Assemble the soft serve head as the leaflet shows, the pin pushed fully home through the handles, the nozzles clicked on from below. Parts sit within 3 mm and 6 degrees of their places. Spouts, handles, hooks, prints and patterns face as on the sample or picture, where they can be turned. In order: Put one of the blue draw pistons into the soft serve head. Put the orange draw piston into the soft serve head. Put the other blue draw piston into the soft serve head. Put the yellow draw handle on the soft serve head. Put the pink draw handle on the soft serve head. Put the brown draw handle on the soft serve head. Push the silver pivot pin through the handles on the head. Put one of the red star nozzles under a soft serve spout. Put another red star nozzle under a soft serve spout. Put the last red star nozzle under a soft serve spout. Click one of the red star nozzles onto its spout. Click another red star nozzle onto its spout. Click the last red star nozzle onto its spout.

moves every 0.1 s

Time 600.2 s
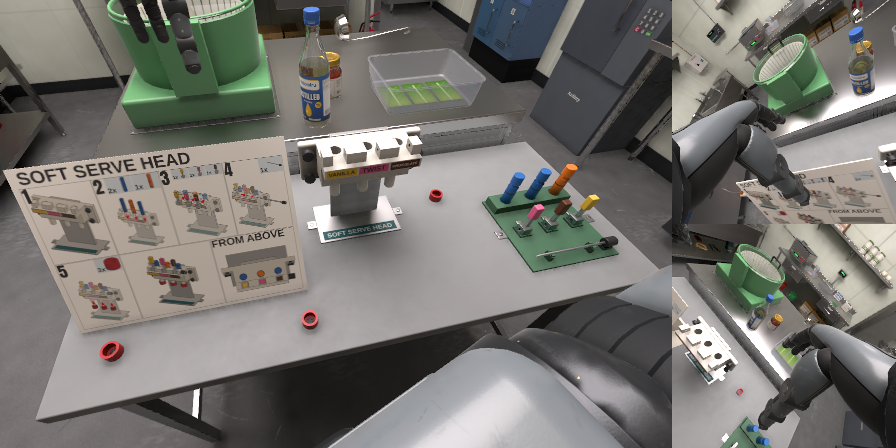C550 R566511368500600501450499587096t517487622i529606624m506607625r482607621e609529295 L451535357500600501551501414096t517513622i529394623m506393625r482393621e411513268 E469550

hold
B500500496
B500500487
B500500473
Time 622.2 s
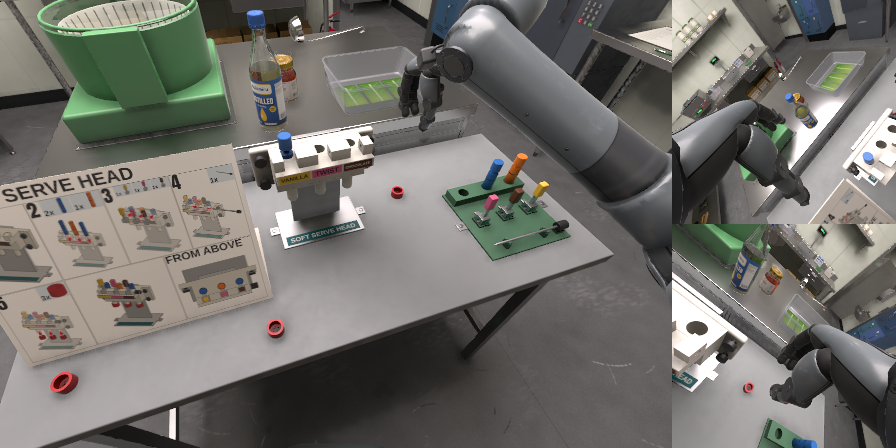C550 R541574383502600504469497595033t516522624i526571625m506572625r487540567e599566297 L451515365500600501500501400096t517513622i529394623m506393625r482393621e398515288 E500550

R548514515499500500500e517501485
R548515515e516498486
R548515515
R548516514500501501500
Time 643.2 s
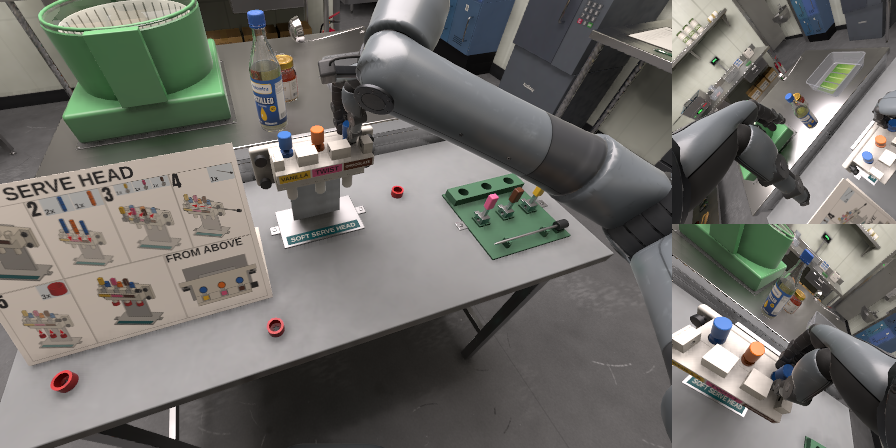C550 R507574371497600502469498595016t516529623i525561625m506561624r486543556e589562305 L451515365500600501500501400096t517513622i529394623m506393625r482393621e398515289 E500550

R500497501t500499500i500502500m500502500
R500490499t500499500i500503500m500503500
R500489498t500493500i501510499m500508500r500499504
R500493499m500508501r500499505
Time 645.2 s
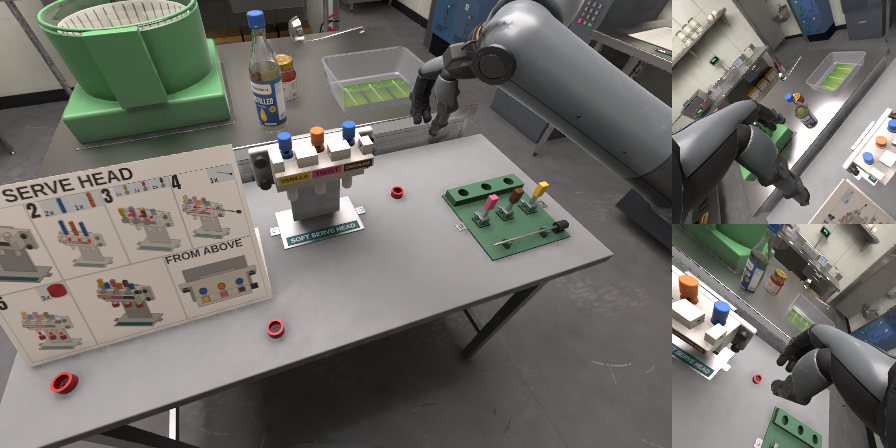C550 R544572374498600501467499594024t517527623i525567624m506567624r487540566e608561290 L451515365500600501500501400096t517513622i529394623m506393625r482393621e398515288 E500550

R549517504e521499475
R549517504e518500476
R549518505500499500500e515500478
R548518505
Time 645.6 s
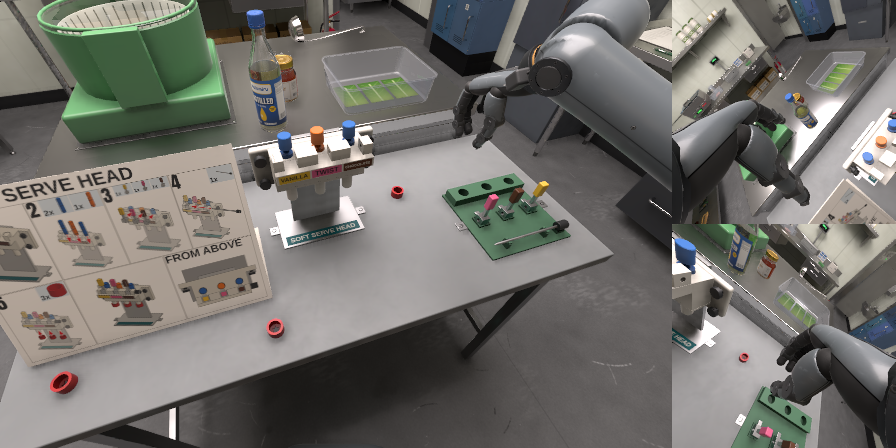C550 R566579376498600501466499594025t517526624i525568625m506568625r487540567e616561279 L451515365500600501500501400096t517513622i529394623m506393625r482393621e398515288 E500550

R548518505
R548519505
R548520505
R547521504500500499500
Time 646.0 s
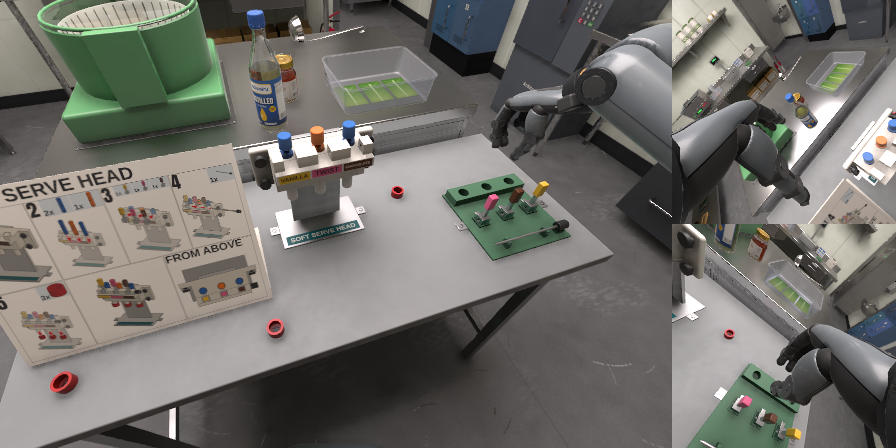C550 R587588377498600500466499594026t517526624i525568625m506568625r487540567e620561272 L451515365500600501500501400096t517513622i529394623m506393625r482393621e398515288 E500550

R547521504500499499500
R546522505
R545524505
R542525505
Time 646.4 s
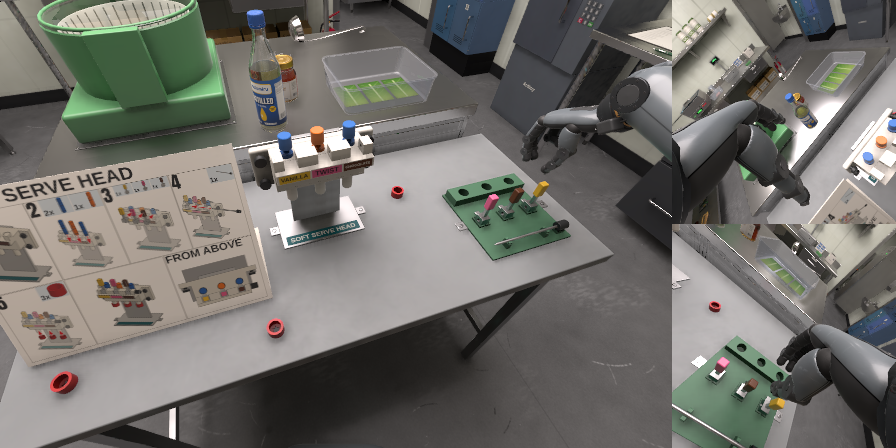C550 R607598379499600500465499594026t517526624i525568625m506568625r487540567e621563269 L451515365500600501500501400096t517513622i529394623m506393625r482393621e398515288 E500550

R536526503500499499500
R524521502
R512515501
R505507501
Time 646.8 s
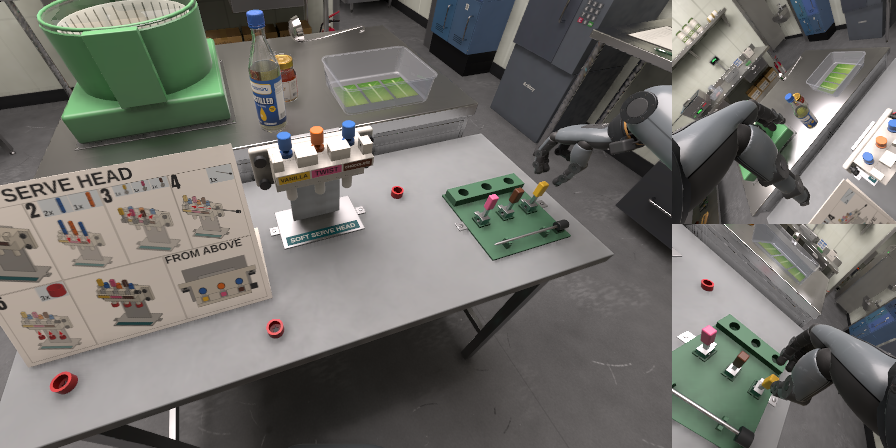C550 R617607380499600500464500593026t517526624i525568625m506568625r487540567e620566270 L451515365500600501500501400096t517513622i529394623m506393625r482393621e398515288 E500550

R501502500
hold
hold
R500502500
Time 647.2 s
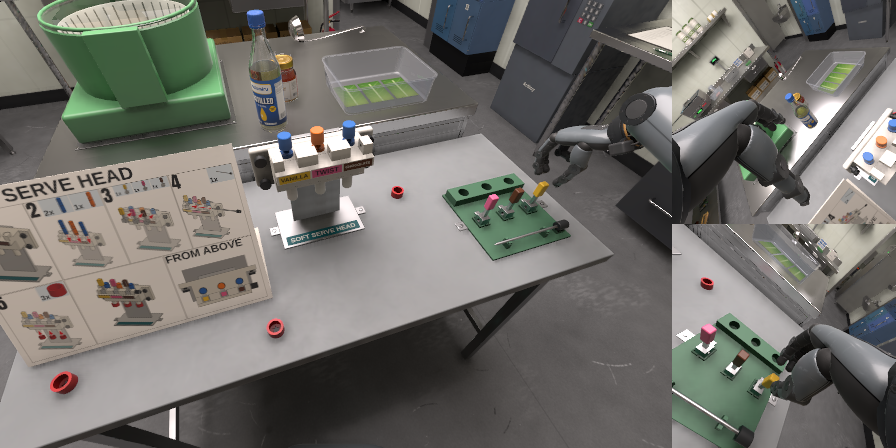C550 R617607380500600500464500593026t517526624i525568625m506568625r487540567e620566270 L451515365500600501500501400096t517513622i529394623m506393625r482393621e398515288 E500550

R500505500
R501509501
R501512501
R500514500500501500500
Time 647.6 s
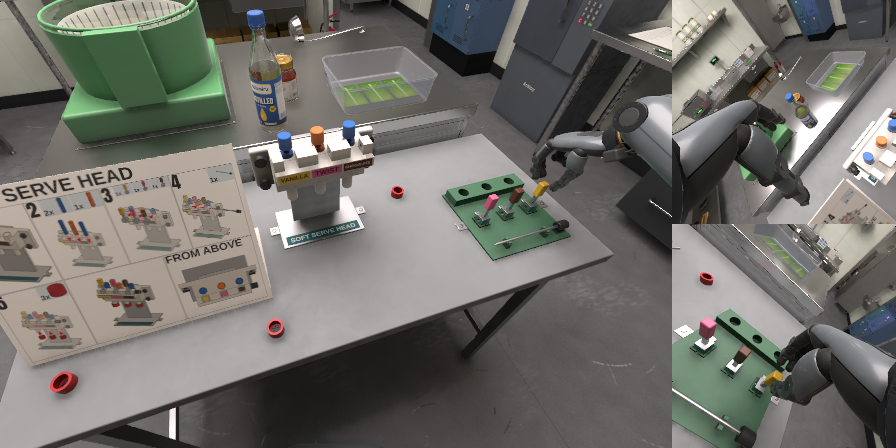C550 R617611380500600500464500593026t517526624i525568625m506568625r487540567e619568270 L451515365500600501500501400096t517513622i529394623m506393625r482393621e398515288 E500550

R500513500t500504500i500497500m500497500
R500509500t500506500i500495500m500495500
R500505500t500506500m500495500
Rt500505500i500495500m500495500
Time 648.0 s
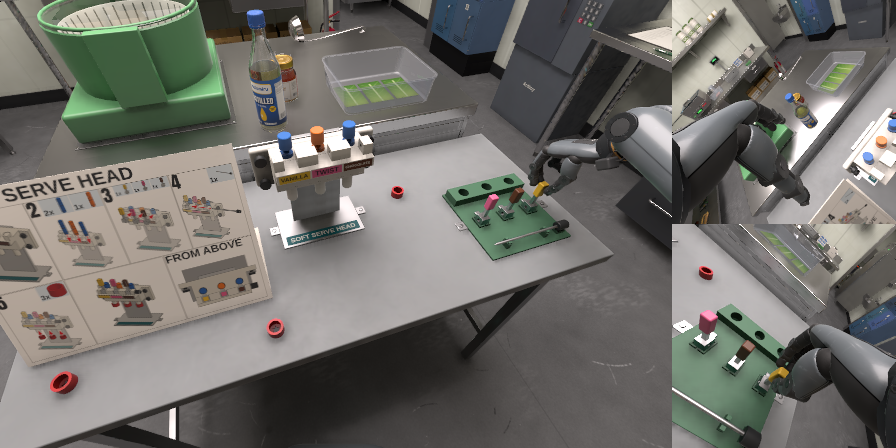C550 R617615380500600500465500594016t517531624i525564625m506563625r487540567e619569270 L451515365500600501500501400096t517513622i529394623m506393625r482393621e398515288 E500550

Rt500505500i500495500m500495500
Rt500505500i500495500m500495500
Rt500500499i500499500m500497500
Rt501507498i500497499m500497499
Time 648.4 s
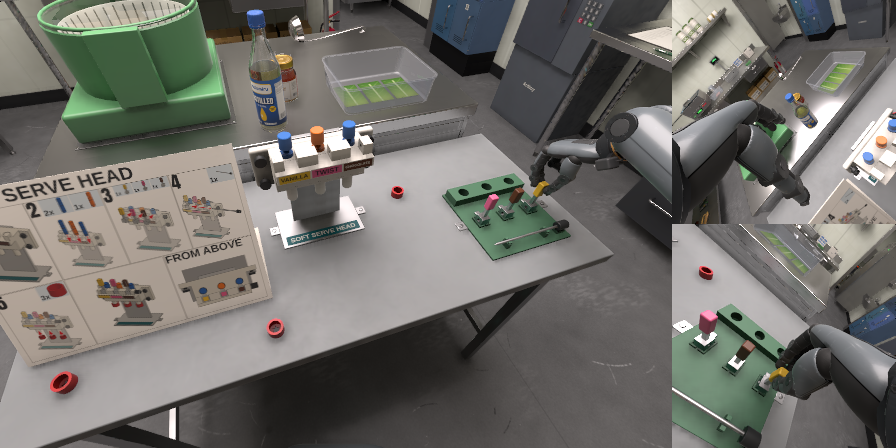C550 R617615380500600500465500594012t517532624i525561625m506560625r487540567e619569270 L451515365500600501500501400096t517513622i529394623m506393625r482393621e398515288 E500550

Rt501513496i500495498m500495497r500500497
Rt502518494i499492497m500493496
R500496500r500500497
R499490499i499492497m500492496r500500497
